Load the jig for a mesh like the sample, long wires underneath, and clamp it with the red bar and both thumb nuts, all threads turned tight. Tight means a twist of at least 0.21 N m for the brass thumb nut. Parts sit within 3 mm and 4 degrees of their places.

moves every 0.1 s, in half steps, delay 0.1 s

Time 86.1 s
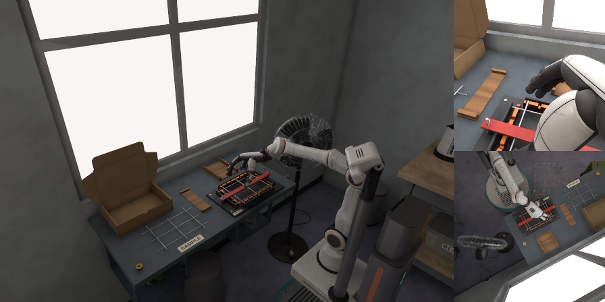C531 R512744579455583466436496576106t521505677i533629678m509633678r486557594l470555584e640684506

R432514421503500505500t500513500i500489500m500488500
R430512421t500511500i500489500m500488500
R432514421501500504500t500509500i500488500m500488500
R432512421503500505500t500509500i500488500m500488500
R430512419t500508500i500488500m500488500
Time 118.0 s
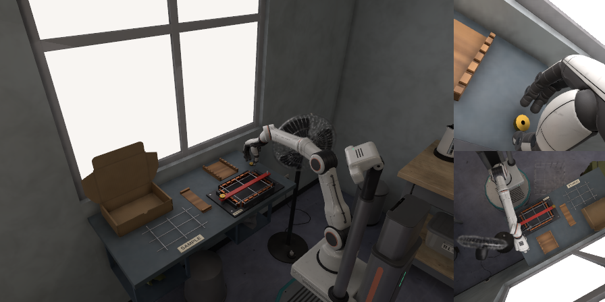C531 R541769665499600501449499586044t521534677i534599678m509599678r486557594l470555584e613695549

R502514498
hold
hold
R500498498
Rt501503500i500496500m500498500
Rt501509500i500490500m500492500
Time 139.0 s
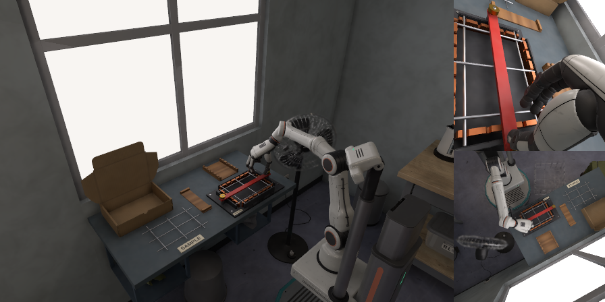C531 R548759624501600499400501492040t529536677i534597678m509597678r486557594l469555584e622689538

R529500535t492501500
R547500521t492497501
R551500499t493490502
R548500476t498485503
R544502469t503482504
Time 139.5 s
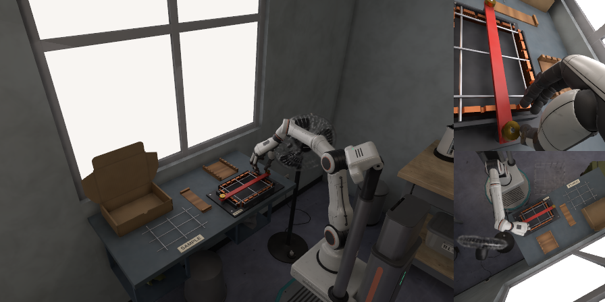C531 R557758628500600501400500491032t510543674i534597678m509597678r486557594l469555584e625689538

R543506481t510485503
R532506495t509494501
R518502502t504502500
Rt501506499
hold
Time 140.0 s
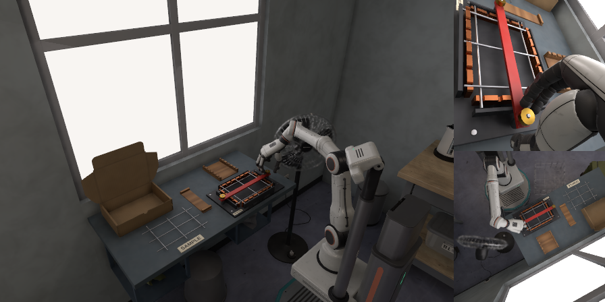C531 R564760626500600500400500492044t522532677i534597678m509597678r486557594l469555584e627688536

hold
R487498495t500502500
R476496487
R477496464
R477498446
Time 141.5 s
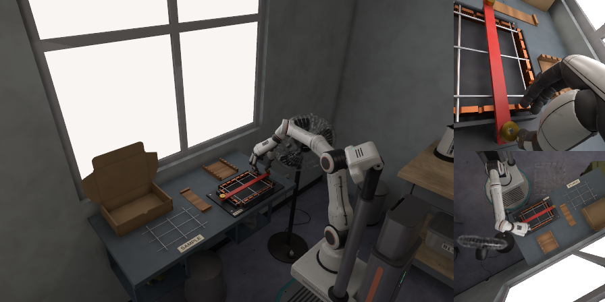C531 R557759629500600500400500491039t514537676i534597678m509597678r486557594l469555584e625689539

R535498473t510498501
R536500487t510501500
R525500499t504501500
Rt499501500
hold
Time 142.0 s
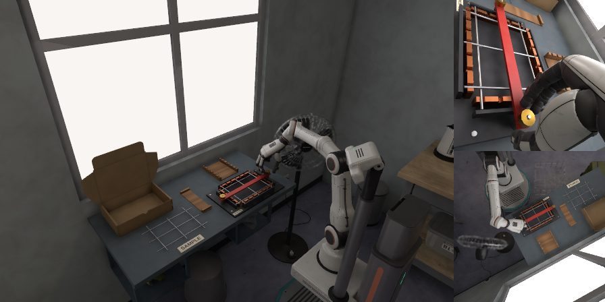C531 R563759626500600500400500492041t524535677i534597678m509597678r486557594l469555584e627688535

Rt498501500
Rt499503500i500498500m500497500
R502500498t499508500i500493500m500492500
Rt499512500i500489500m500488500
R502498500t500511500i500489500m501500500
Rt501506498i499500499m500496498r500500499l501500499
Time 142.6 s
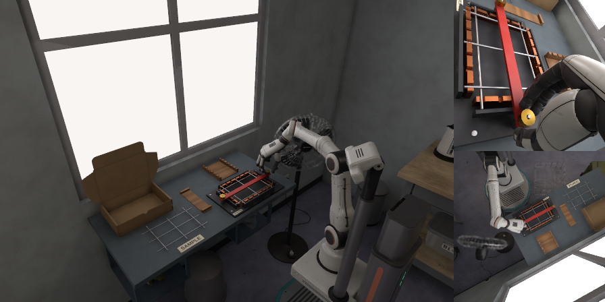C531 R563759626500600500400500492025t521545677i534589678m509592679r486557594l469555584e627688536

Rt502515494i498496497m499491495r500500496l501501497
R504500499t503526489i497489495m499484493l501501496
Rt503528488i498486495m499482492r500500496l501501496
R504496499500504500500t503529488i498483494m499479492r500500496l501501496
R502496498500526500500r500500496
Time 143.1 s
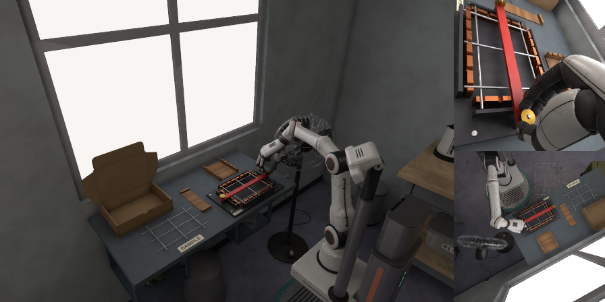C531 R563760626500600500400500491018t522551674i533589677m509592677r486557590l470556580e627688536

R503498497500550500500r500501496l500501497
R503498497500550500500t502529488i497484495r500501496l500501497
R503496497502542500500r500501496l500501497
R503498497502540498500
R502498498502538498500t504529488r499501497l500501497
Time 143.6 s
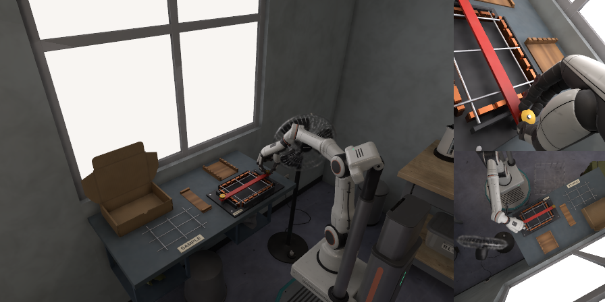C531 R563760625499600499404500529018t520551675i533587677m508592678r486558583l470558575e631685523

R502498498502540498500
R502498498502542500500
R502496498502540500500t507529488r500502498
R502496498500540498500
R502498498500542498500
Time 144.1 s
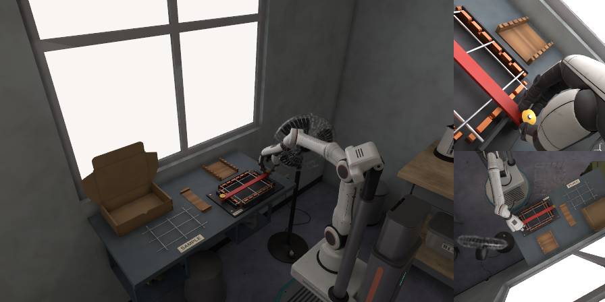C531 R563760625499600499422500562017t517551674i534586677m508592678r486560580l469559572e633684514

R502496500502542498500
R502496498502542498500
R502496498502542498500t511529488m500479491r499501500
R504496501500542498500
R504496501500540498500
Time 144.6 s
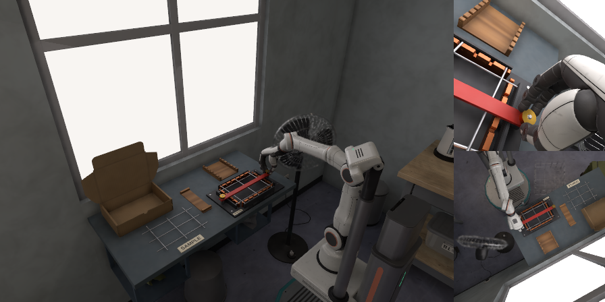C531 R562760624499600499450500587016t515552674i534586676m508592678r486561579l469559572e635683510

R504496501500540498500
R504496499500540498500t515529488m499478490
R504496499500536498500
R506496501500536498500t519529489m498476490
R506496501500536498500
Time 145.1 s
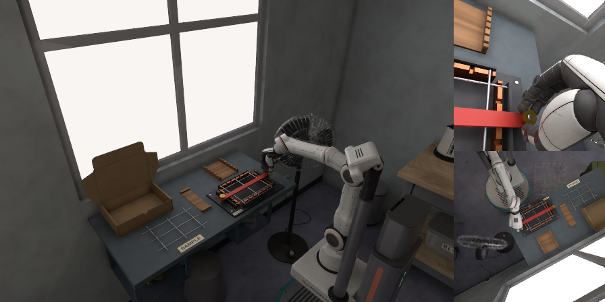C531 R561760624499600500481500598015t511552674i534584676m509593678r485561580l469559572e635683511

R508496502500534498500t521529488
R508496500500524500500t522530488
Rt519532487i496487496m499472489
Rt500530488i497489496m500475491
R515496499498504498500t495524490
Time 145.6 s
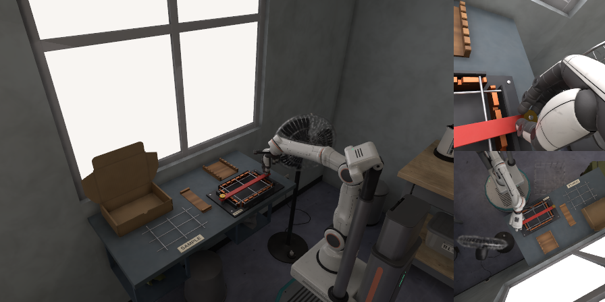C531 R560760625498600501498499600002t533563671i533580676m507592678r485561580l469559572e633684512

R515496497i498489496
Rt493518492i498490496
Rt494513495i498492498m500482494
Rt498504498i499498499m500494498
Rt500499500i500501500m499500500
Rm500501499
Rt499498500i499501499m500501499
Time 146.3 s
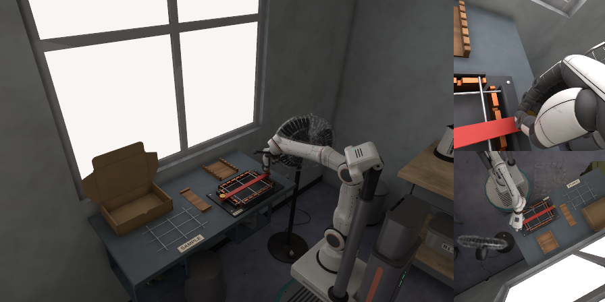C531 R560759624499600500499500600005t534563671i534582677m508595680r485561580l469559572e633684512

Rt498497500i499502499m500501499
Rt496489502i499506500m500503500r500499502l500499502
Rt491476504i500514501m500507499r500500505
Rt488473505i500517502r500498505l501497507
R510498502t492483503i499515501m500502499r500498509l501499505
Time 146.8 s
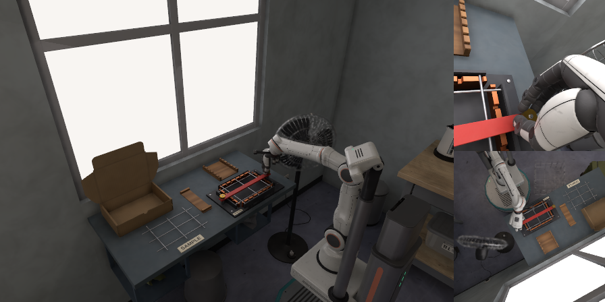C531 R561759624499600500499500600030t528546674i534593677m509602679r485560583l469558574e633683512

Rt496494501i499504500m500497499l502497505
Ri499498500m500495499r500499506l501498504
Ri500496500m500496500l501498504
Rr500500503
Rt499500500i500499500r500499502l501501502
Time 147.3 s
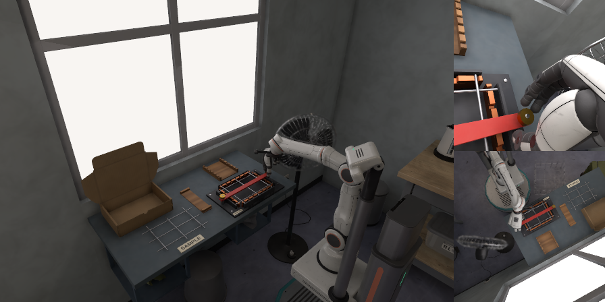C531 R562759624499600500500500600042t522535676i534599678m509598678r486558592l470554583e633684512

hold
Rl500501501
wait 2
R500480498t500493501i500506501m500507500
R502460498t500487501i500512501m500512500
R508442490t500484500i500515500m500515500
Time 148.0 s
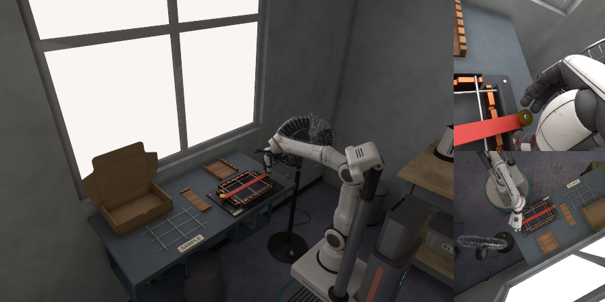C531 R562755624499600500500500600054t521529677i533604679m509604678r486557594l469555584e634683512

R515436479
R524430464
R531428454
R534428450
R532426450
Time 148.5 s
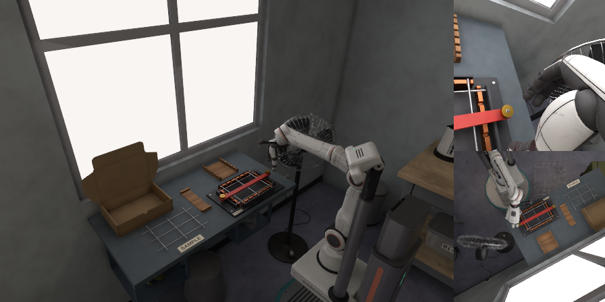C531 R568737614499600501500499600075t521518676i533614678m509614678r486557594l469555584e641684503

R531426454
R528428457
R524442466
R518460473
R509480486
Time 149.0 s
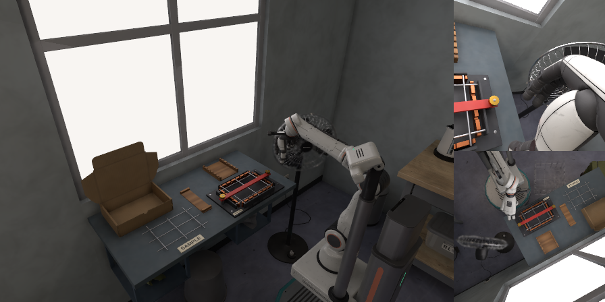C531 R575720604499600501500499600075t521518676i533614678m509614678r486557594l469555584e647685496

hold
hold
hold
hold
R502500500
R502500502
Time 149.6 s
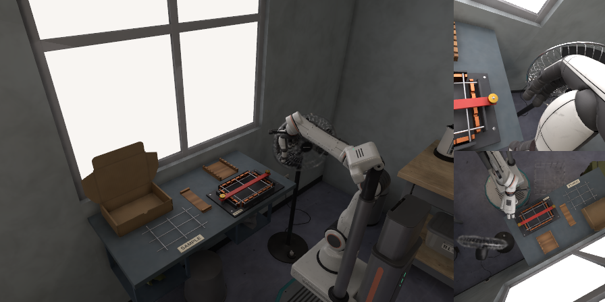C531 R576719603500600500500500600075t521518676i533614678m509614678r486557594l469555584e647685497

hold
hold
hold
hold
hold
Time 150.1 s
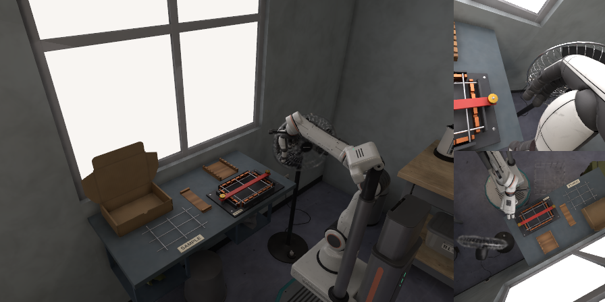C531 R576719604499600500500500600075t521518676i533614678m509614678r486557594l469555584e647685497

hold
hold
hold
hold
hold
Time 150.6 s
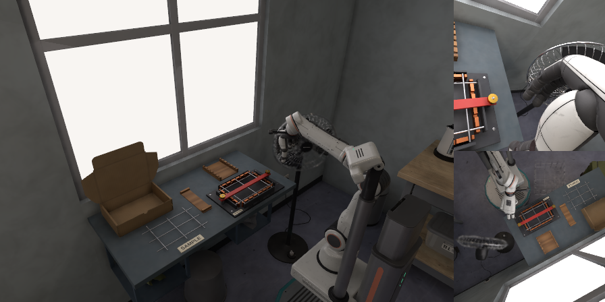C531 R576719604499600500500500600075t521518676i533614678m509614678r486557594l469555584e647685497

done
